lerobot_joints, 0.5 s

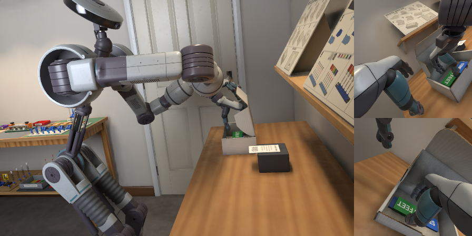R joints 116 -1 -109 98 48 -82 110, 641 271 81, 4 1 -100, 100 -2 4, 53, tips 21 18 154, 30 91 155, 6 91 155. L joints 17 45 27 121 73 -62 -19, 613 447 178, 38 -18 -91, -82 39 -42, 99, tips 21 2 153, 30 -117 155, 6 -118 155. Torso joints 449. Base. Camera 706 -1168 495, -24 94 -23, 97 22 -13
{"right_j1.pos": 116.1, "right_j2.pos": -1.2, "right_j3.pos": -108.6, "right_j4.pos": 97.6, "right_j5.pos": 48.3, "right_j6.pos": -81.9, "right_j7.pos": 109.8, "right_grip.pos": 44, "right_thumb_x.pos": 21.2, "right_thumb_y.pos": 18.1, "right_thumb_z.pos": 153.5, "right_index_x.pos": 30.3, "right_index_y.pos": 91.4, "right_index_z.pos": 155.0, "right_middle_x.pos": 5.6, "right_middle_y.pos": 91.1, "right_middle_z.pos": 154.9, "left_j1.pos": 17.5, "left_j2.pos": 45.0, "left_j3.pos": 26.9, "left_j4.pos": 120.8, "left_j5.pos": 73.1, "left_j6.pos": -61.9, "left_j7.pos": -19.0, "left_grip.pos": 83, "left_thumb_x.pos": 21.3, "left_thumb_y.pos": 2.0, "left_thumb_z.pos": 153.2, "left_index_x.pos": 30.1, "left_index_y.pos": -117.4, "left_index_z.pos": 154.8, "left_middle_x.pos": 5.9, "left_middle_y.pos": -117.9, "left_middle_z.pos": 154.6, "t1.pos": 449.3, "forward.pos": 0.0, "left.pos": 0.0, "turn_left.pos": 0.0}

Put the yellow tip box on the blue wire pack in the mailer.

{"right_j1.pos": 111.5, "right_j2.pos": -3.5, "right_j3.pos": -98.7, "right_j4.pos": 101.4, "right_j5.pos": 42.5, "right_j6.pos": -107.1, "right_j7.pos": 118.5, "right_grip.pos": 56, "right_thumb_x.pos": 21.1, "right_thumb_y.pos": 14.8, "right_thumb_z.pos": 153.5, "right_index_x.pos": 30.2, "right_index_y.pos": 100.6, "right_index_z.pos": 155.0, "right_middle_x.pos": 5.6, "right_middle_y.pos": 101.1, "right_middle_z.pos": 154.9, "left_j1.pos": 17.4, "left_j2.pos": 45.0, "left_j3.pos": 26.9, "left_j4.pos": 120.9, "left_j5.pos": 73.0, "left_j6.pos": -62.0, "left_j7.pos": -19.0, "left_grip.pos": 84, "left_thumb_x.pos": 21.5, "left_thumb_y.pos": 2.1, "left_thumb_z.pos": 153.6, "left_index_x.pos": 30.1, "left_index_y.pos": -117.6, "left_index_z.pos": 154.7, "left_middle_x.pos": 5.9, "left_middle_y.pos": -117.7, "left_middle_z.pos": 154.6, "t1.pos": 449.6, "forward.pos": -0.2, "left.pos": 0.1, "turn_left.pos": 0.0}
